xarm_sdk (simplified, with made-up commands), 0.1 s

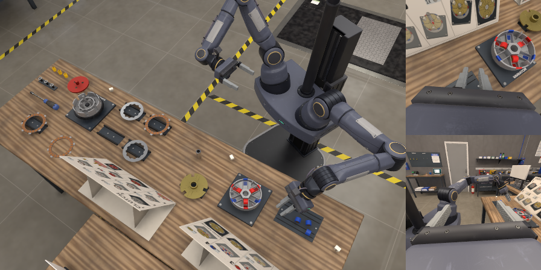R 344 -58 283, -31 95 -7, 94 32 9, 110. L 520 445 98, 61 -13 -78, -21 -98 0, 24. Base. Camera 946 697 1329, -24 -49 -84, -84 53 -7
right.set_servo_cartesian([343.5, -58.0, 283.1, 127.4, -83.4, 161.2])
right.set_gripper_position(850)
left.set_servo_cartesian([520.1, 445.5, 98.4, -179.9, -38.9, -12.4])
left.set_gripper_position(186)
base.move(0.0, 0.0, 0.0)

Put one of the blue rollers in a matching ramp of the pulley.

right.set_servo_cartesian([343.4, -58.1, 283.2, 126.9, -83.3, 161.6])
left.set_servo_cartesian([504.8, 477.4, 93.1, -180.1, -40.4, -2.8])
